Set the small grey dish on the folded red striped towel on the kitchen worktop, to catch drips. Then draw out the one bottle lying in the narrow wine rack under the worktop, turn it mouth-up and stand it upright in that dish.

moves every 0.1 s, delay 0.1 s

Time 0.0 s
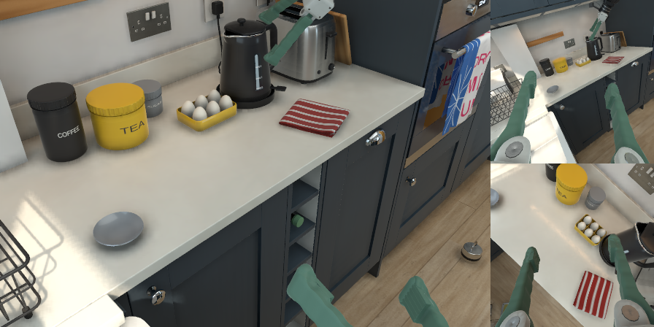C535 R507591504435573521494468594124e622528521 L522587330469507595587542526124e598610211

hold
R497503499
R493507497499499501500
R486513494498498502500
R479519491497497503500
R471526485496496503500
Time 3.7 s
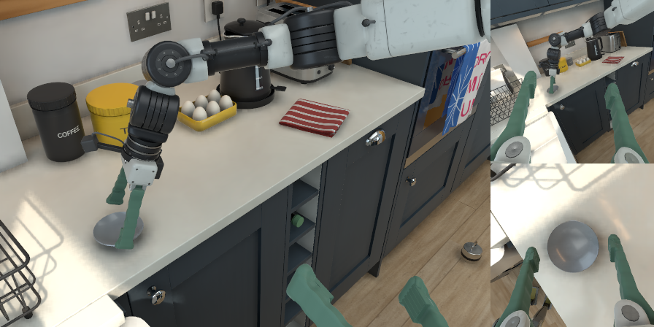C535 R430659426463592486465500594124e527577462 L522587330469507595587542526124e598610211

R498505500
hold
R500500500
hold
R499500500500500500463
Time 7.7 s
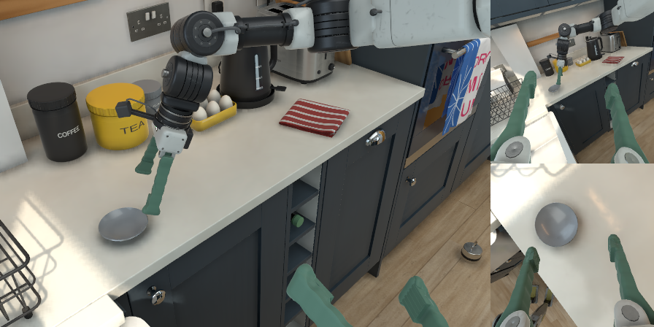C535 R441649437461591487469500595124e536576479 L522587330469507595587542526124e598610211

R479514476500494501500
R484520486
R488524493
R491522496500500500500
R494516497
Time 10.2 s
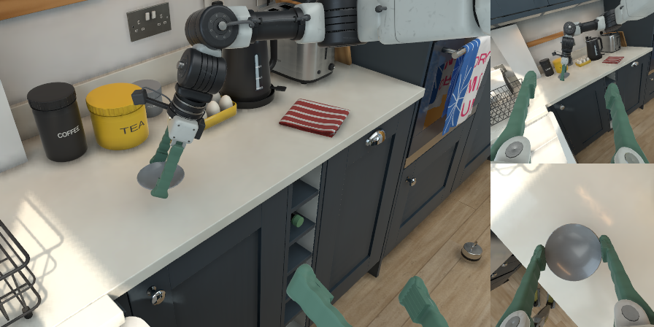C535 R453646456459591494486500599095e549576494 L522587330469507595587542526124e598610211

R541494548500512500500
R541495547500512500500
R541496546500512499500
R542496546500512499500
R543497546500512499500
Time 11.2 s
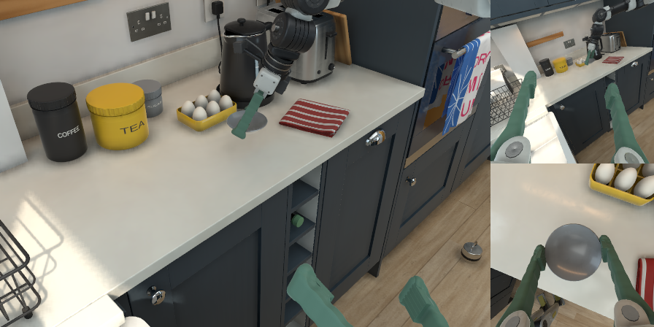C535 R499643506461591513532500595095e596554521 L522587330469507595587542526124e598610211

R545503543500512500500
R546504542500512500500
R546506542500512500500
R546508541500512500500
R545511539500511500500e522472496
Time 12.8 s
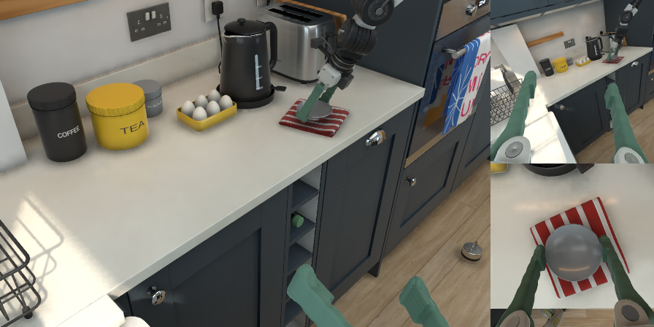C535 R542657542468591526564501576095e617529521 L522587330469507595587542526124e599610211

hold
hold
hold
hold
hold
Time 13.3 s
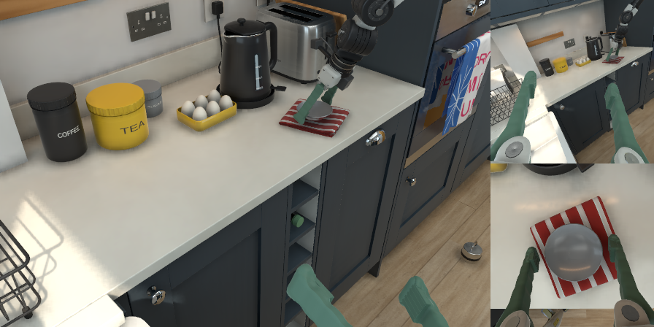C535 R542657542468591526564501576124e617529521 L522587330469507595587542526124e599610211

R501496499
R503491498
R506482495
R510475490
R514479477499497502500
R518491460497494504500
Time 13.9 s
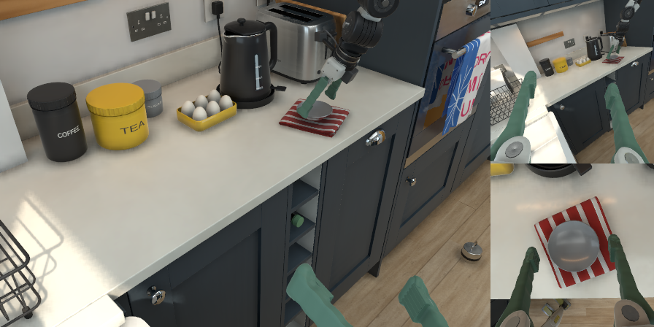C535 R545649539468591526564501577124e622520519 L522587330469507595587542526124e599610211

R519503448495492505500
R519511443494491506500e511496497
R519517442495490508500e508505500
R518520442495490509500e502514503
R517522443495491508500
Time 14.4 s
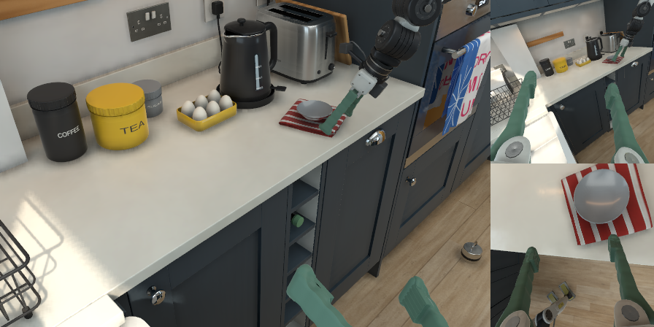C535 R555653510454588513550514585124e626520518 L522587330469507595587542526124e598610211

R515523446495491509497
R514525449496492509500
R513525452497493509500
R511525454498494509487
R510526458499495510500
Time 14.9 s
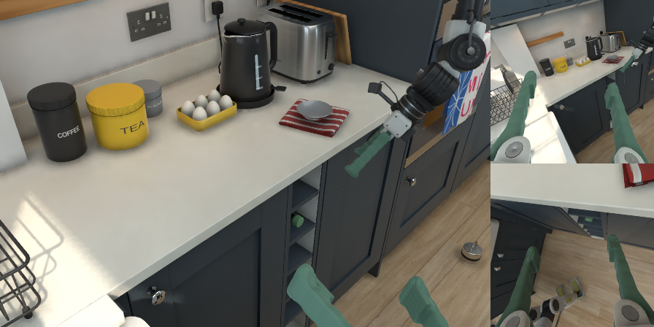C535 R563666481441581499534526590119e616544523 L522587330469507595587542526124e598610211

R509526461499496510482
R507527465500498510500
R505528469501500510500
R504529471502501509487
R502525478502502508500e504558474
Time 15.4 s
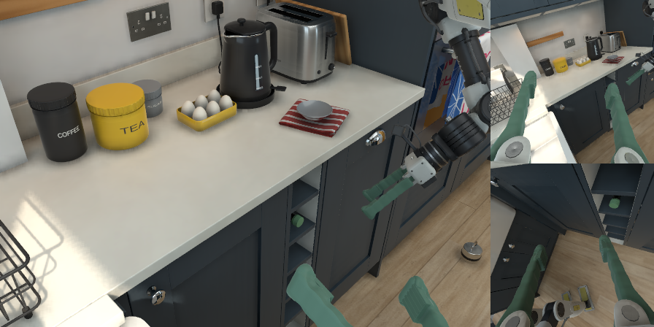C535 R567681462428569495524532592093e607583514 L522587330469507595587542526124e598610211

R499521487503503507500e517541479
R498519493503504506500e526531482
R498519495503505506500e528528482
R498518495503505506500e527526480
R497519496503506506487e526526477
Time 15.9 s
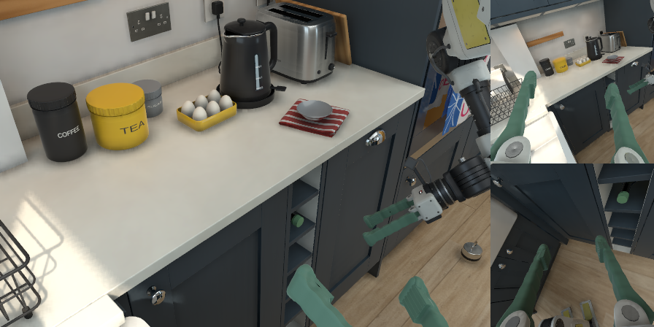C535 R566692456420559503526530592083e619601504 L522587330469507595587542526124e598610211

R493524504505510507500e530530470
R488529514508514508500e533535461
R484529526509518508483e528536455
R479528538510522507500e517535454
R475524546510523505500e508531455
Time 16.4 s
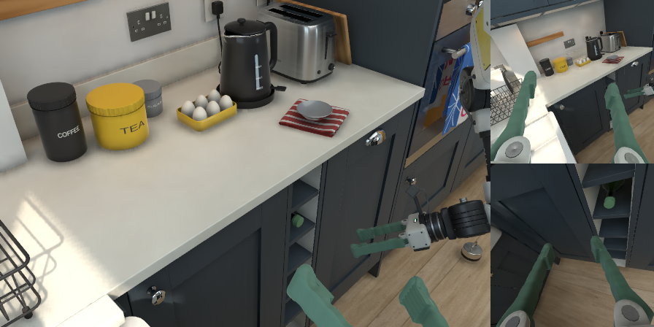C535 R559708466417543534547523585057e633619483 L522587330469507595587542526124e598610211

R475520548508521504500e504525460
R476515545506518503500e502519466
R480512538505514501500e500515473
R483507529503509500500e497510481
R486504519501505500500e496505490
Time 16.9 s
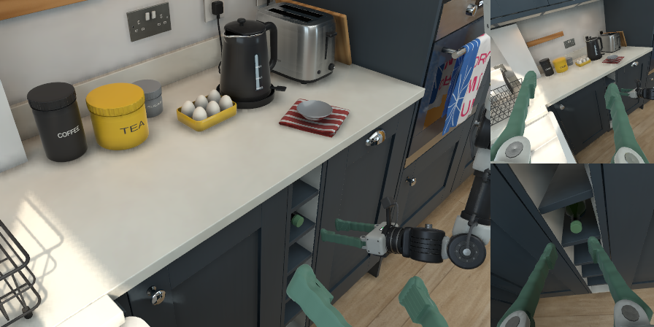C535 R549715486428534561568517571057e633629465 L522587330469507595587542526124e598610211

R490502510500503500500e497503495
R496502504
hold
hold
hold
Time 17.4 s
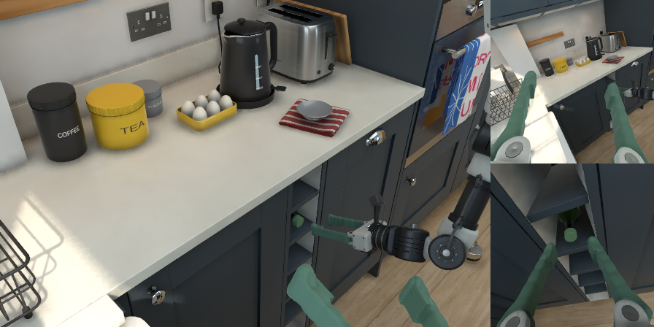C535 R546716490431534563571517569057e633630464 L522587330469507595587542526124e598610211

R495501503
R490503506
R484506512
R480509516
R477510518
R476510519
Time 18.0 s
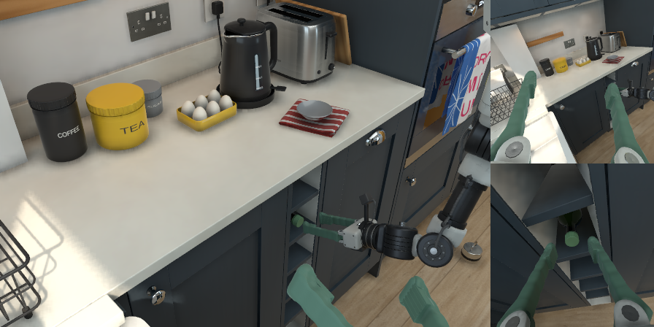C535 R539719496430534563571517569057e626632464 L522587330469507595587542526124e598610211

R477510519
R480510518
R485507513
R490504509
R495503504
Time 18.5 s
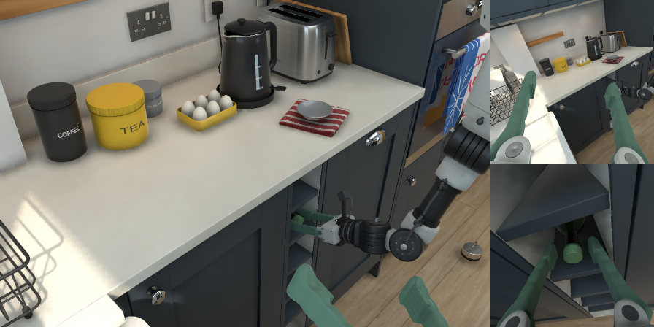C535 R529724505430534563571517569057e617634462 L522587330469507595587542526124e598610211

R498501501
hold
hold
R500500500500500500460
R500500500500500500460
R500500500500500500460
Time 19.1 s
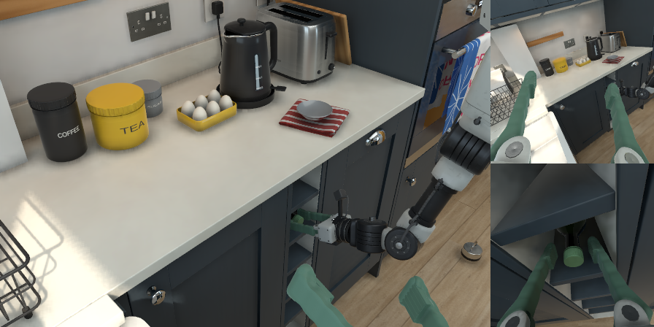C535 R528724506430534563571517569057e616634462 L522587330469507595587542526124e598610211

hold
hold
hold
R500500500500500500468
hold
hold
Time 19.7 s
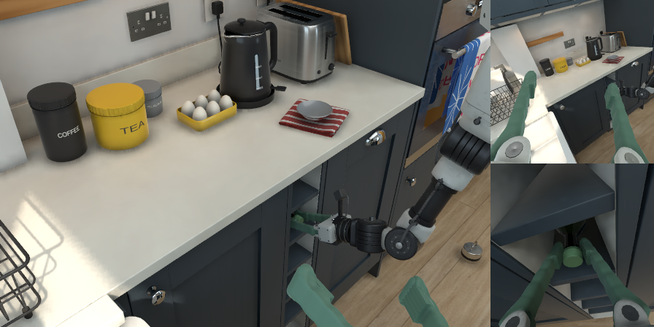C535 R528724506431534563571517569029e616634462 L522587330469507595587542526124e598610211

hold
R501500499
R503500497
R506500493
R512500488
R518500482
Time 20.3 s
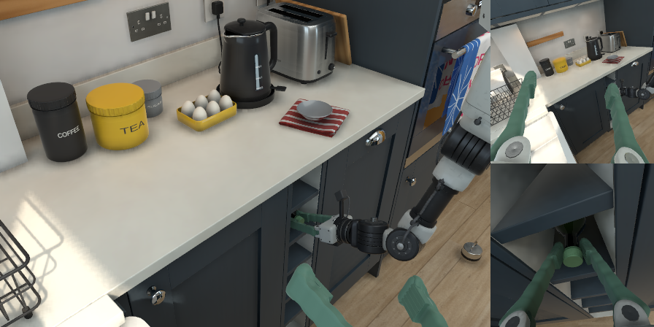C535 R529724504431534563571517569029e618634462 L522587331469507595587542526124e598610211

R524500476
R528500472
R531500469
R533500466
R534501465
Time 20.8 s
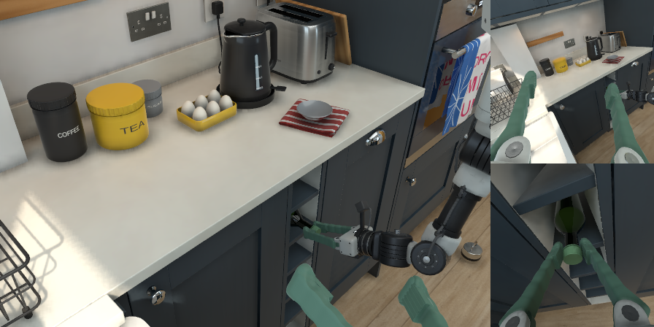C535 R543724490431534563571517569029e627634457 L522587331469507595587542526124e598610211

R534500465
R532500467e524500480
R530500469e525500477
R526500474e522499477
R522500479e518499479
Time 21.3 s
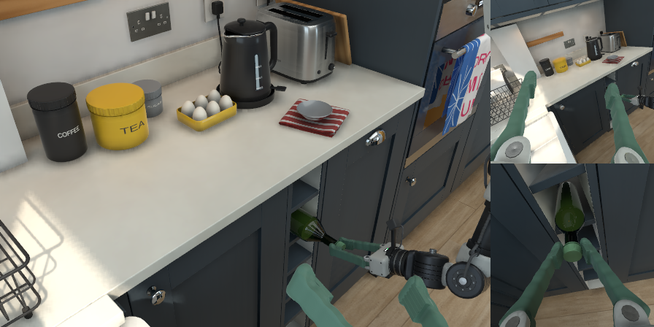C535 R557724475430534563571517569029e638634446 L522587330469507595587542526124e598610211

R516500485e513499483
R512500489e510499489
Re506499494
R504500496
hold
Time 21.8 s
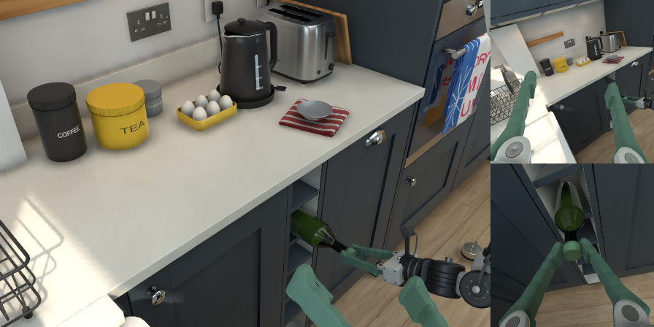C535 R562724471430534563571517569028e642634441 L522587330469507595587542526124e598610211

hold
R500500500
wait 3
R500500500500500500524
hold
hold
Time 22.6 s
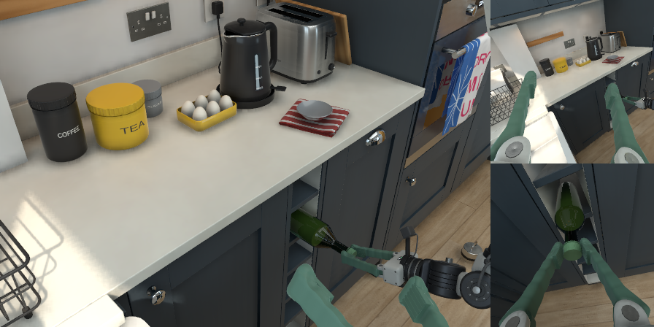C535 R562724471431534563571517569038e642634441 L522587330469507595587542526124e598610211

hold
R500500500500500500540
R500500501498499501540
R499500502496498502540
R496500505492497503536
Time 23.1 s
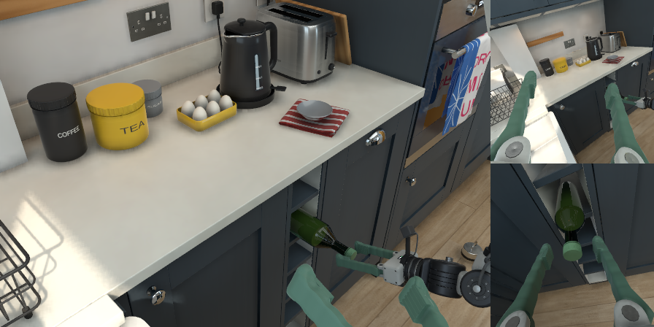C535 R562724471429535561570520569087e643633443 L522587330469507595587542526124e598610211

R492499508489496505500
R489499512484495508500
R488500514481494509500
R487499515479493510500
R486499515478492510500
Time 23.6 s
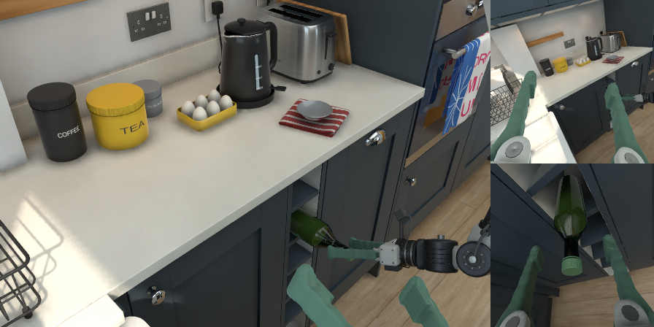C535 R556724477419539543558549565109e646627460 L522587330469507595587542526124e598610211

R486499516478492511500
R486499516478493511500
R485499516478493510500
R484499517479493510500
R483500516479493510500
